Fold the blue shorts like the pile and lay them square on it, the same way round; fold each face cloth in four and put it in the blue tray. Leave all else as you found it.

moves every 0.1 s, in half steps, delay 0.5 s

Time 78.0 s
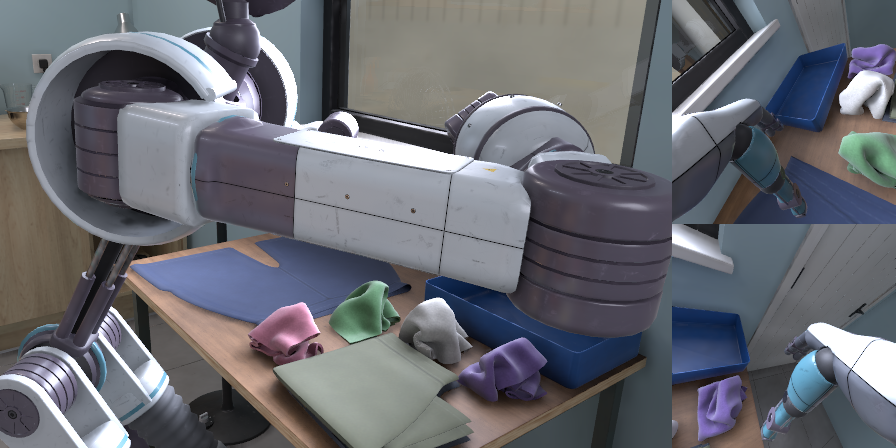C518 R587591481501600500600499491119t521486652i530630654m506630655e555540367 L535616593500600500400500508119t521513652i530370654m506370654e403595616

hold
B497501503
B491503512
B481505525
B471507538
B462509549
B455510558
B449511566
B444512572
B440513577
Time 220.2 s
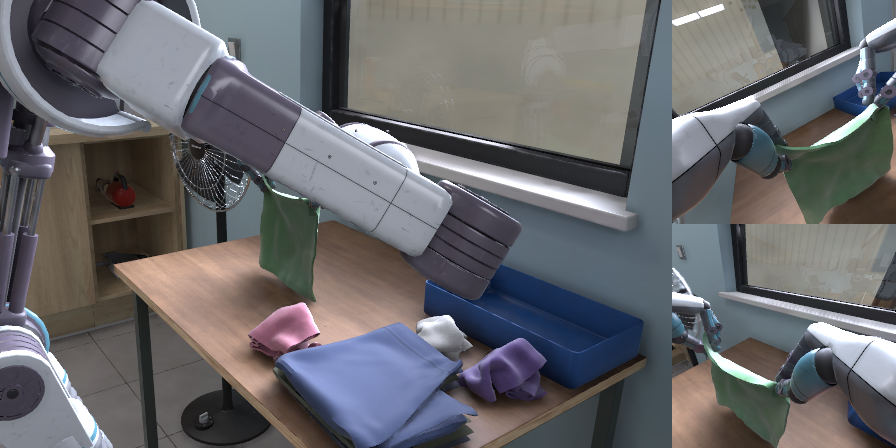C518 R498593583475586544561479576000t520546654i528560654m506560653e544563433 L466597625536593496416531456000t520454654i528437655m507440654e314521628

R528528521491502505500 L531528522498498508500
R529524523490500503500e508486526 L531524522499498510500
R531522522492500502500e509482525 L531522522499496510500
R532522523493500504500 L531522522498498508500
R531526522493500504500 L531524522496498509500
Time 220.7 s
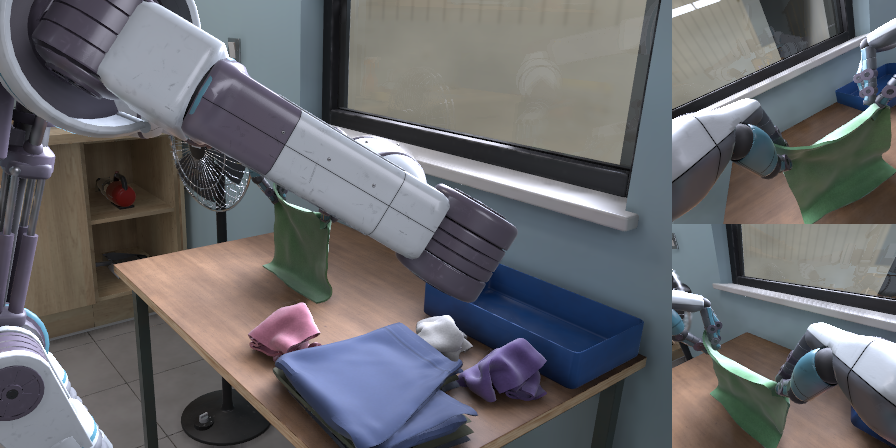C518 R504601587474587541562482577000t520546654i528560654m506560653e543565435 L472605630533594495415527455000t520454654i528437655m507440654e319534628

R532522523492500502500 L533522522499498510500
R532522523492500502500 L533522522499498510500
R532522523 L532522523
R531520522 L532520523
R531520522e501496518 L529522523e531520503
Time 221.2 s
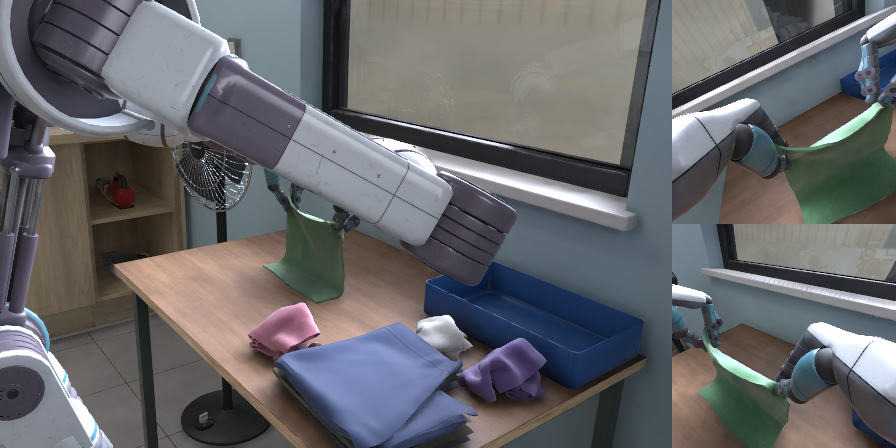C518 R512608593470589535562490578000t520546654i528560654m506560653e545562441 L480612635525597493414519453000t520454654i528437655m507440654e329546630

R532520521500502500500e502494520 L531520522e533518502
R533520522 L532520523
R531522522 L531522522
R528518521 L529518523
R527516519 L527514519
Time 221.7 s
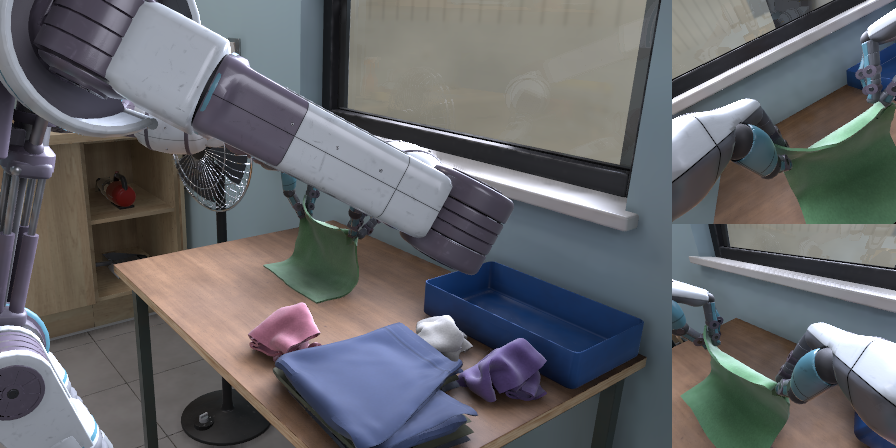C518 R520614599469590531562495578000t520546654i528560654m506560653e545561447 L489618641520598491414513451000t520454654i528437655m507440654e340554630

R521512516 L521512516
R518508511 L515510510
R510504506 L508504507
hold
hold
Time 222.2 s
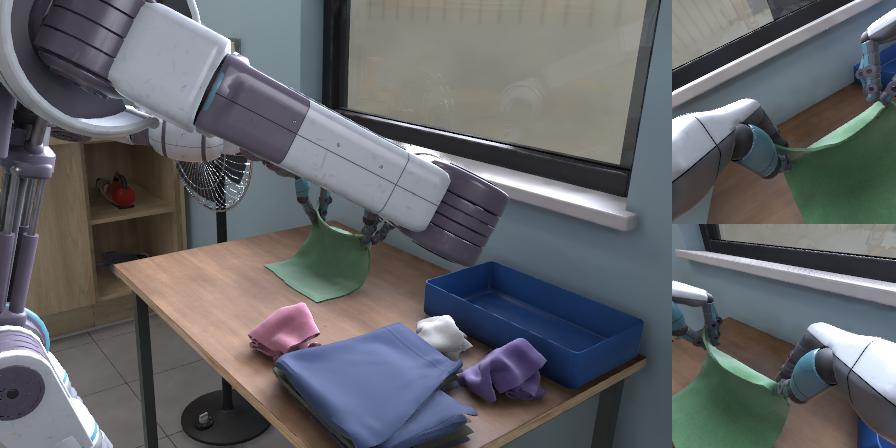C518 R528619605469590531563495578000t520546654i528560654m506560653e545561452 L497623647520598492414513451000t520454654i528437655m507440654e348559630

hold
R495500496501498497500 L494500497502498499500
R488502491502496495500 L489502493504498495500
R481502488501494493500 L484504488506498494500
R476502486501494490500 L480504486507498492500
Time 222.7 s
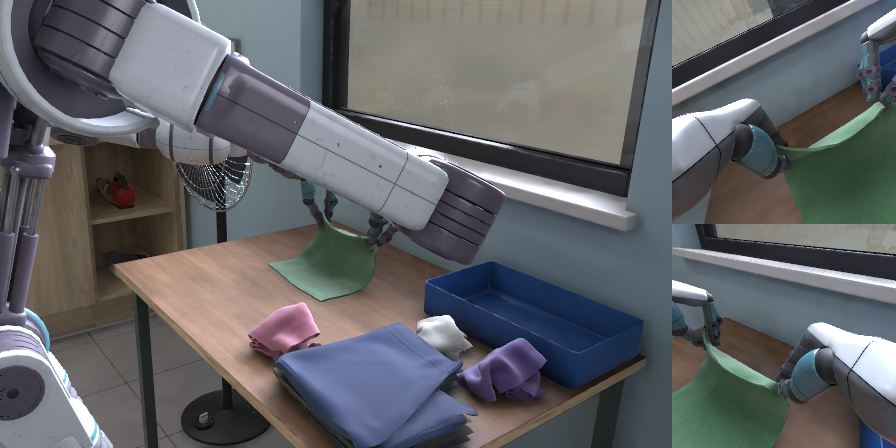C518 R531621607469590531563495578000t520546654i528560654m506560653e544561455 L500625649520598492414514451000t520454654i528437655m507440654e352561630

R472504484503492489500e498506485 L478506485510498490500
R469510481502492487500e497508483 L474508483509500488500
R470508483504492486500e496510484 L475508480511500487500
R470510483504490486500 L474510483511498487500
R471514482502490487500 L476514482509498488500
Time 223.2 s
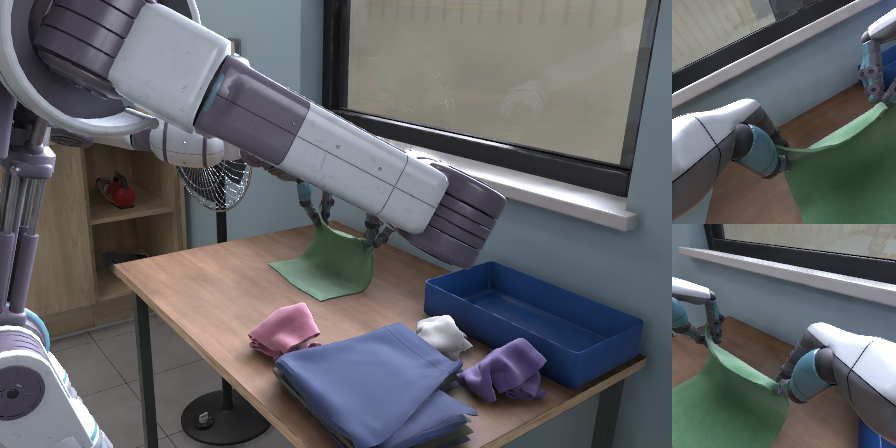C518 R529621605472591531560491579000t520546654i528560654m506560653e544562453 L497625648523597495415518450000t520454654i528437655m507440654e349562629

R471514482502492487500 L477514483509498488500e464522472
R472516484504492486500 L477516483512498489500e466524469
R472518484504492486500 L477518483510498490500e468530463
R473518485503492489500 L479516484510500490500
R473522485503492489500 L479520484510500490500
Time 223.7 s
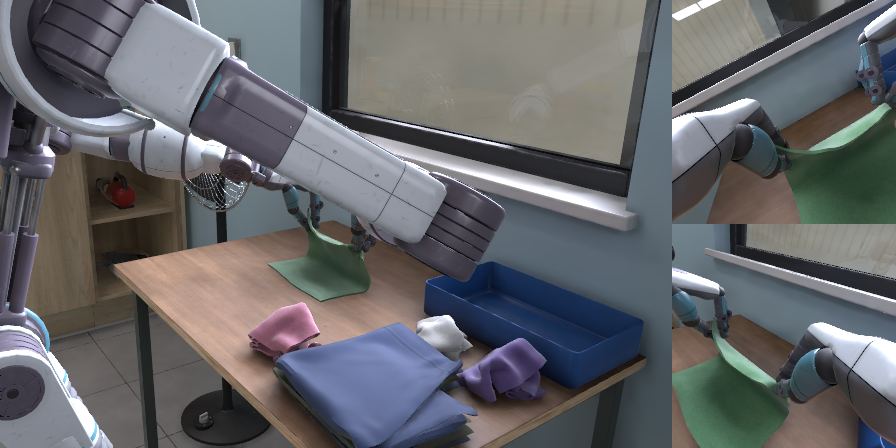C518 R521624601481593532552482583000t520546654i528560654m506560653e543564449 L491627643534594504418532452000t520454654i528437655m507440654e338565624

R476524486502492487500 L480522486509498488500
R476524486502492487500 L481522488509498488500
R477526488503492489500 L484522488510498490500
R477528488503492489500 L484522488510498490500
R479526487502492487500 L486524487510498490500
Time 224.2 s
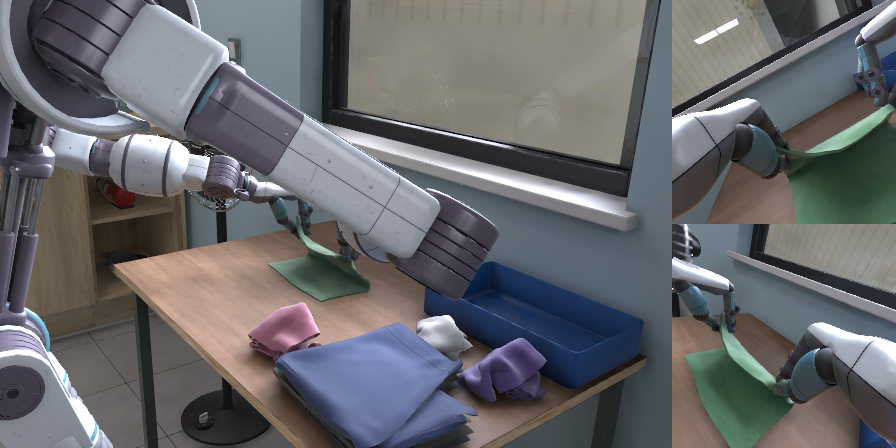C518 R514628597489594534544474586000t520546654i528560654m506560653e541569445 L486631639543589513423544455000t520454654i528437655m507440654e329572615

R481528488502492487500e490516490 L485524490510498490500
R482526489503492489500e491514492 L488524491510498490500
R486526492502494492500e491514492 L489522493508498491500
R488520495503494494500 L493518495507498492500
R493514495502496495500 L495514496
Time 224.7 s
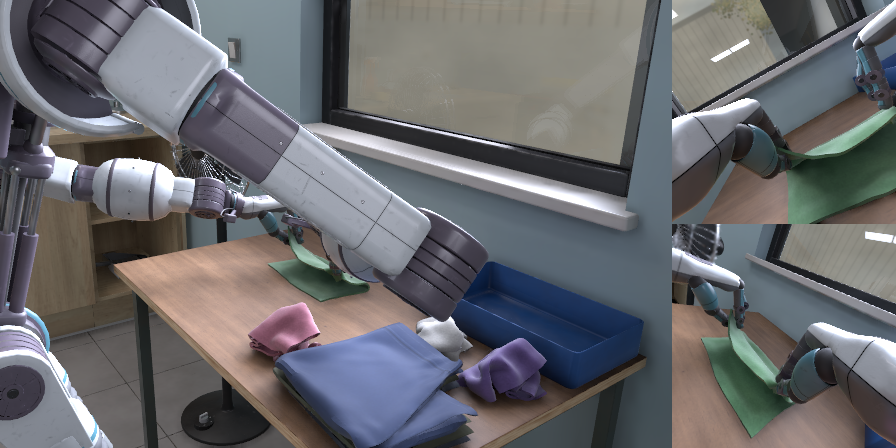C518 R509635593497593535535468588000t519546653i528560654m506560654e537575442 L481636636552583521428555458000t520454654i528437655m507440654e323584600

R496508498
L500502500502500499500
hold
hold
hold
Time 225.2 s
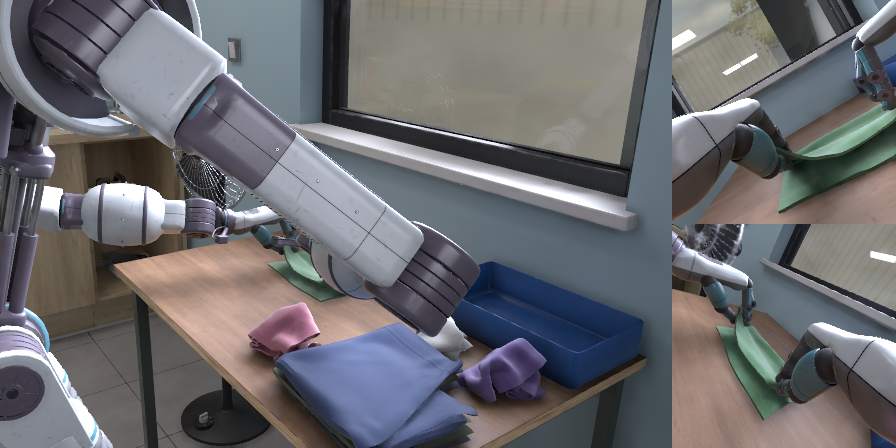C518 R505641591503593538526463589000t519546653i528560654m506560654e534579439 L479641635557577527433563461000t520454654i528437655m507440654e321597582

hold
Rt505527489i501484493m500494496 Lt504471489i500519492m500507496
Rt503512495i501497498m500505499 Lt503484493i501507496m499498498
Rt503491500i502517502m500521502 Lt501502498i500490499m499488500
Rt503482500i503525501m500525502 Lt500511500i499482501m500481502
Rt504481501i502524500m500519501 Lt501514501i499482501m501484501
Rt501489500i501513499 Lt500510501i499490500m500490500
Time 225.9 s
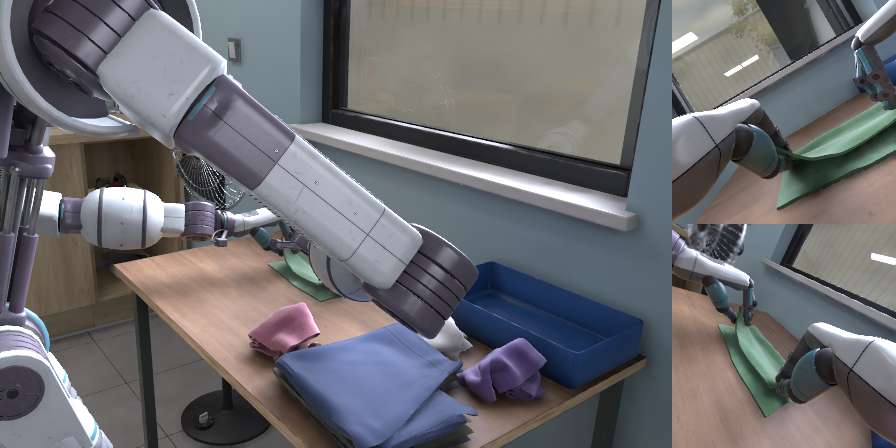C518 R505642591503593538526463589000t519546653i528560654m506560654e533580439 L478642634558577528434564461000t520454654i528437655m507440654e321599579

Rt500497500 Lt500503500i499498499m500497499
Li500501499
hold
Rt500501500
hold
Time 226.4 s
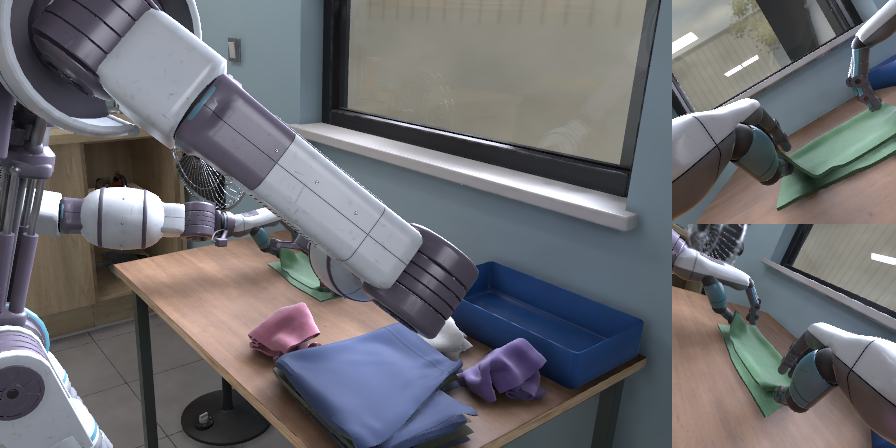C518 R505642591503593538526463589032t521532653i529583655m505584655e534579439 L478642634558577528434564461020t521462653i530421656m506422655e321599579

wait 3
R499500498 L494500497
R497500495 L489500493
R498500492 L483500491
R497498490 L480500489
R496498489 L476502486e479492487
R496498489 L475500484
R498496488 L474498487
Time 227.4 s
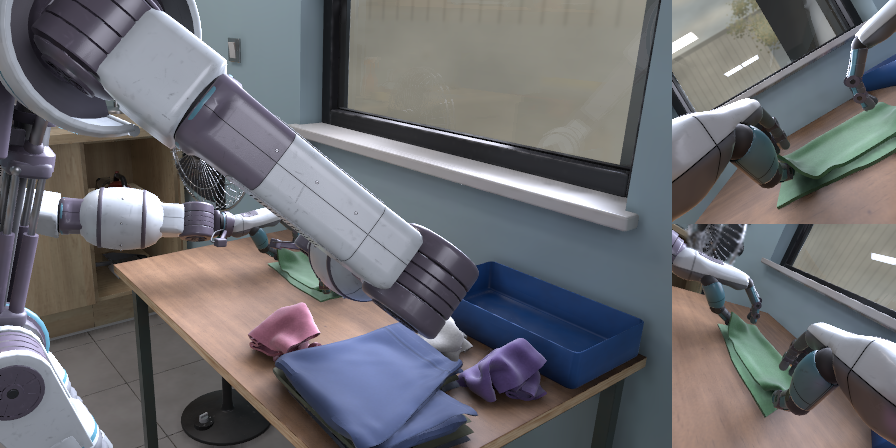C518 R505642591503593538526463589038t522529653i530587654m506587654e534579439 L478642634558577528434564461025t521465653i530419654m506419654e320599579

R497494486 L472500486
R497490486 L472498486
R498488488 L472494488
R498488488 L475494489
R497486490 L479494491
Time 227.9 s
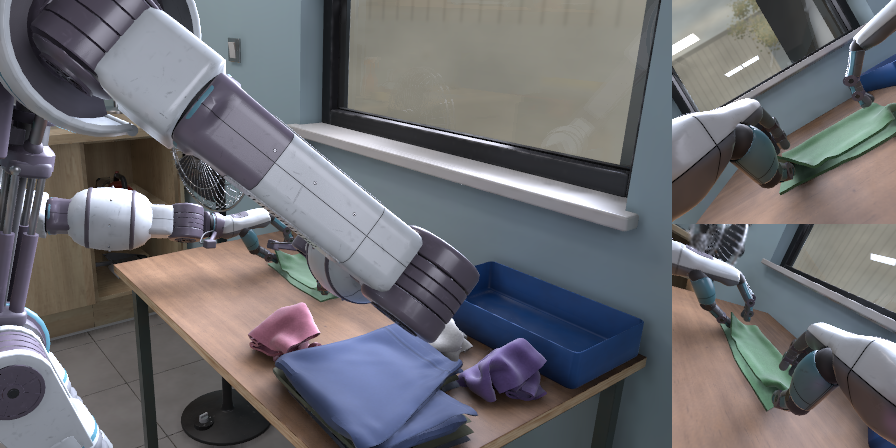C518 R504641588504593538526463589038t522529653i530587654m506587654e533579437 L472642631558577528434564461025t521465653i530419654m506419654e315598575

R497488490 L483494494
R499490494 L486496496
L492500498
R500498500
hold
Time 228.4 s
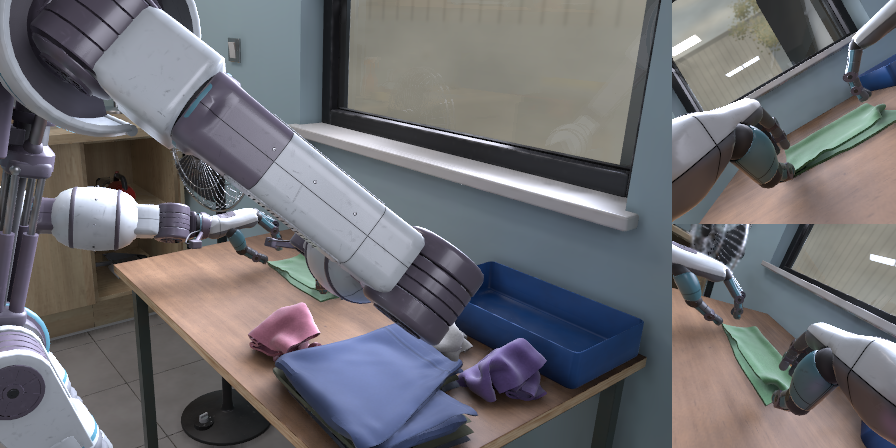C518 R503638584504593538526463589038t522529653i530587654m506587654e534578433 L465641627558577528434564461025t521465653i530419654m506419654e309596570

hold
Rt500502500m500498500
R500500504497502499500t500503500i500497500m500497500
R500500509493504499500
R498502513489504501500t500501500i500501500m500499500e513488534
R498504513489504501500t500504499i500499500m500498499
R500504512488504500500t499500500i500500501m500499500
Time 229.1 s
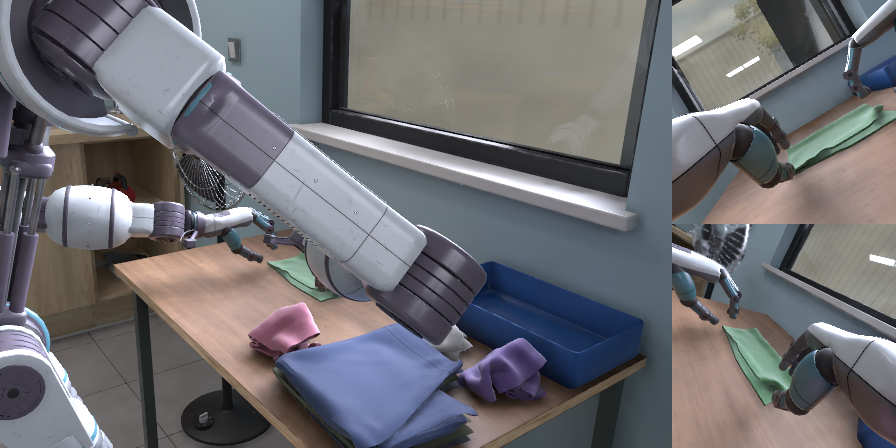C518 R503637583503593538526463589038t522529653i530587654m506587654e534578432 L462640627558577528434564461025t521465653i530419654m506419654e306594568

R501504513487506501500t500501500i500501500
R499504514487506501500t500504499i500498499m500499500
R501506513487506501500t500499500i500498500m500501500
R500504512487506501500m500501500 L500500500
R499506510487506501500
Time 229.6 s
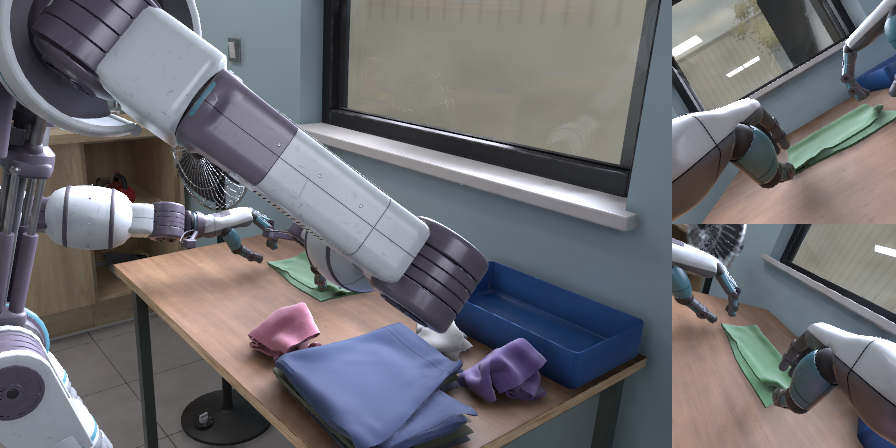C518 R502637585504595532528468591032t522533653i530586654m506584654e536576437 L462640627558577528434564461025t521465653i530419654m506419654e306594568

R499508510487506501500
R499510510487506501500
R500510509491504500500
R501510506
R502510503
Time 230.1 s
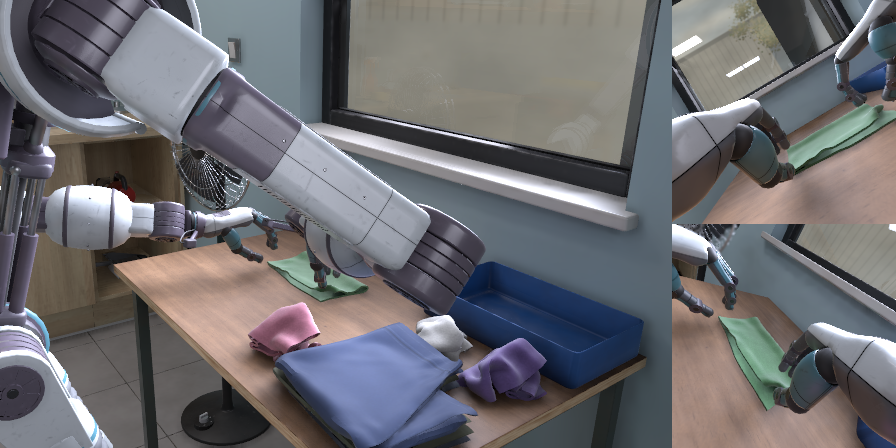C518 R502639588505598520533479592030t521533653i530584655m506584654e537575447 L462640627558577528434564461025t521465653i530419654m506419654e306594568

R501510502e500498504
R499510503
R500510504
R499512503
R501512502
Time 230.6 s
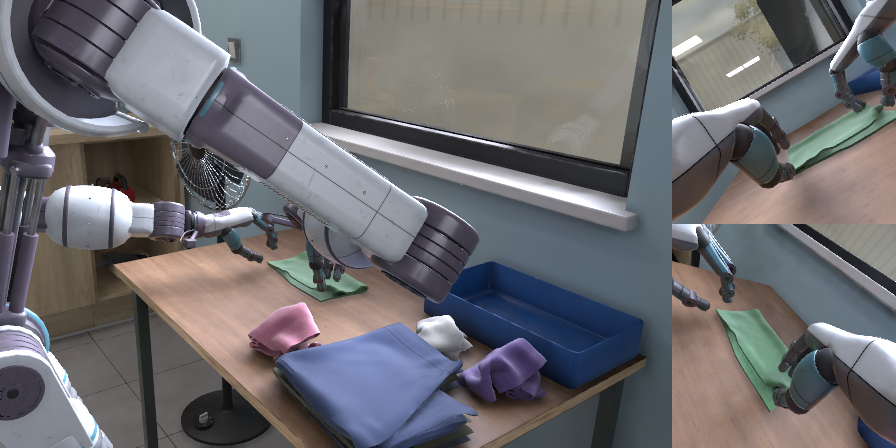C518 R502641590505599511537488592031t521532653i530584655m506584654e537574454 L462640627558577528434564461025t521465653i530419654m506419654e306594568

R500510500
R500506500
hold
hold
Ri500499500m500499500
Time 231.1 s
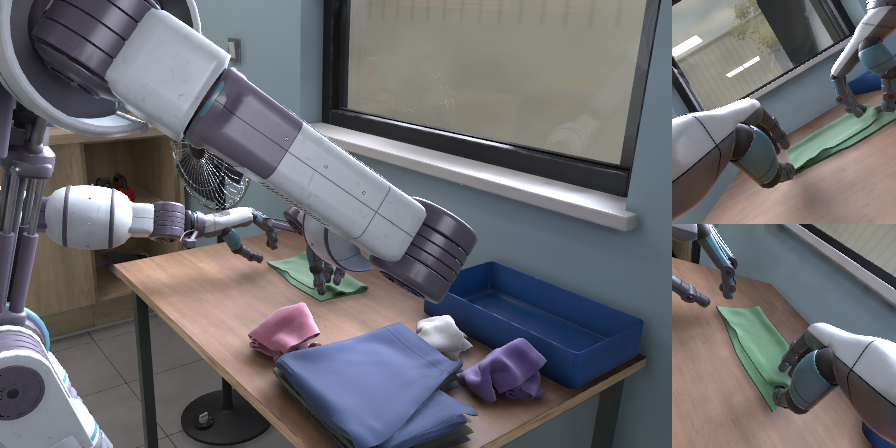C518 R503644591505599511537488592031t521532653i530584655m506584654e536575454 L462640627558577528434564461025t521465653i530419654m506419654e306594568

Rt500503500i500495500m500496500
Rt500504500i500495500m500495500
Ri500495500m500495500
Rt500503500i500495500m500495500
Rt500503500i500494500m500495500
Rt500503500i500494500m500495500
Rt500504500i500494500m500495500
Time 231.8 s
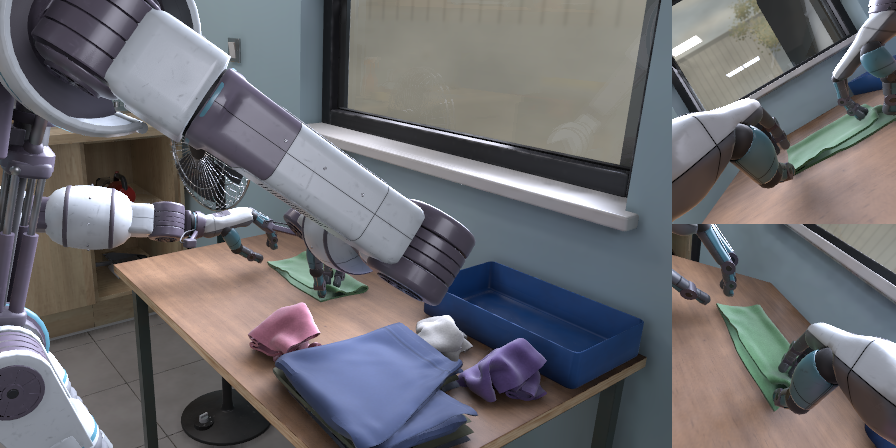C518 R503646591505599512537488592029t521533653i530582655m506583654e535575454 L462640627558577528434564461025t521465653i530419654m506419654e306594568

Ri500494500m500495500
Rt500504501i500493500m500495500
Rt500504500i500493499m500494499
Rt500505500i500492499m500494500
Rt500507500m500495500
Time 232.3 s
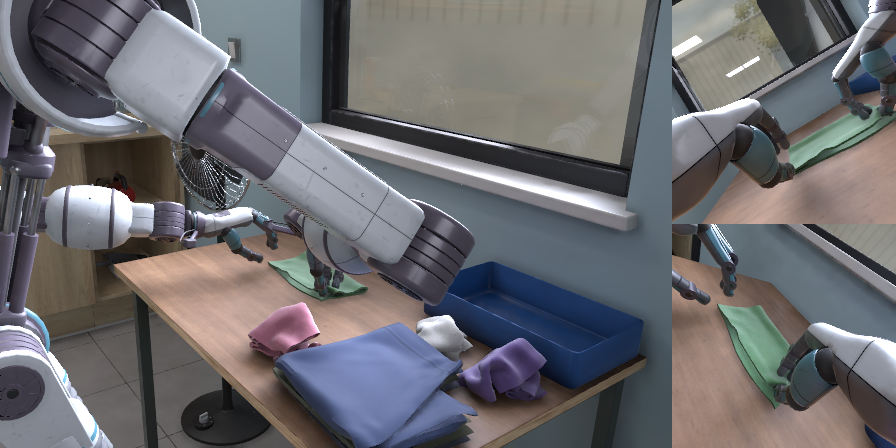C518 R503646591505599512537487592016t522538653i530573655m506575655e535576454 L462640627558577528434564461025t521465653i530419654m506419654e306594568

Rt499502500m500494500
Rt500507498i500494498m500497499
Rt500512497i499491497m501495498
Rt501516496i499490496m501495497
R500502500i499489496
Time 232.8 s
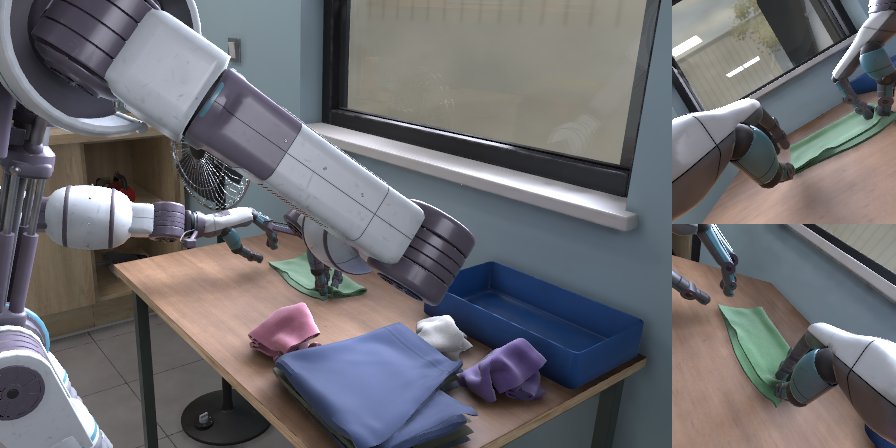C518 R503646591505599512537487592005t522541654i530566656m506567655e535575454 L462640627558577528434564461025t521465653i530419654m506419654e306594568

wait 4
R500496500497500502500
R500492500490500503500
R501488502487500505500
R501486502483500507500
R503486501482500508500
R502486503479500507500
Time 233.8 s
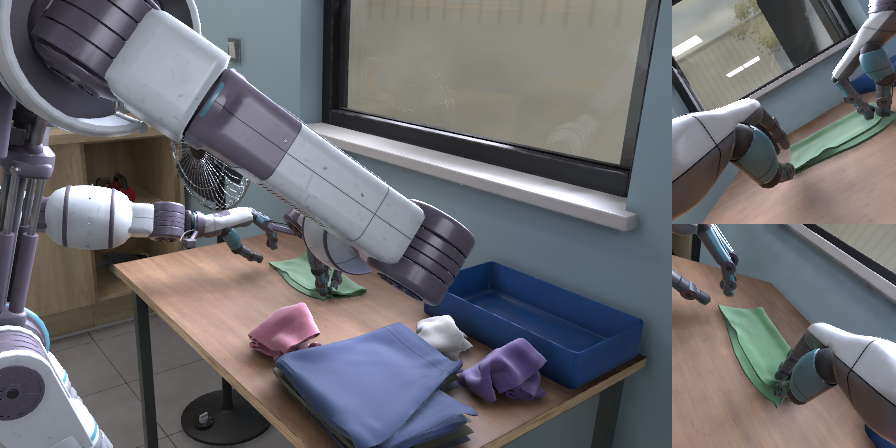C518 R503646591505599512537488592003t522542655i530565656m506565655e535576454 L462640627558577528434564461025t521465653i530419654m506419654e306594568

R502486503477500508500
R500486504477500508500e509468543
R502490503478500510500e508470542
R500490504478500510500
R502494503477500508500
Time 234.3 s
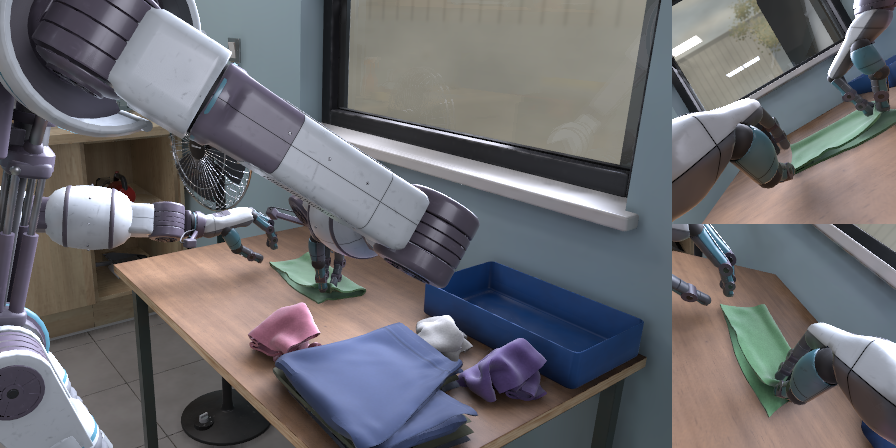C518 R502643590500600500537500593003t522542655i530565656m506564655e538571460 L462640627558577528434564461025t521465653i530419654m506419654e306594568

R503494505481500506500
R502496503485500506500
R501498502489500504500
hold
hold
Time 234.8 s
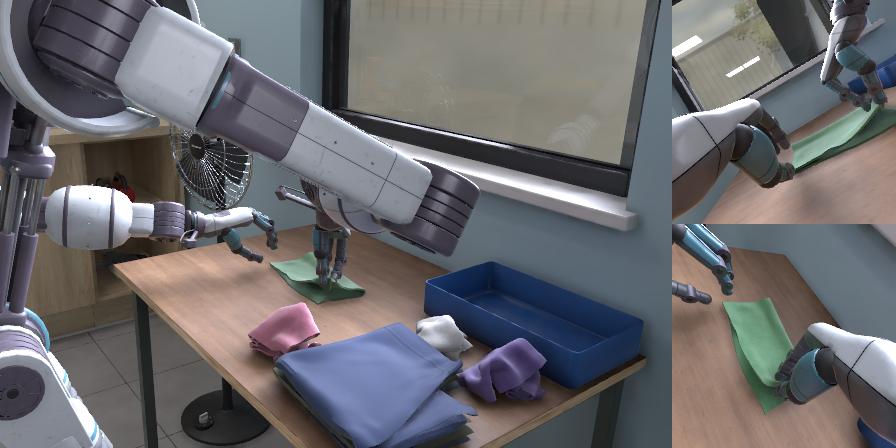C518 R502640590492598480537522591003t522541655i530564655m506564655e540564470 L462640627558577528434564461025t521465653i530419654m506419654e306594568

hold
hold
R499500498
R498502497
R498502492
